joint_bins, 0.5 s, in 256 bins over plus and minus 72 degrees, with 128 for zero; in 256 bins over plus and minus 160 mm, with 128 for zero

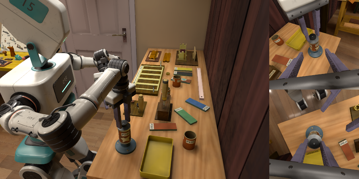R joints 108 33 -88 102 -72 99 -73, 423 -121 150, 0 -1 -100, 59 81 -1, 42. L joints 69 35 -51 135 -107 78 28, 377 -24 172, 32 -67 -67, -90 -44 0, 76. Torso joints 329. Base. Camera 538 -739 705, -8 84 -53, 100 7 -4

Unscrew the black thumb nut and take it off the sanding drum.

137 128 117 128 133 120 227 84 128 128 128 128 128 128 128 151 128 128 128 128
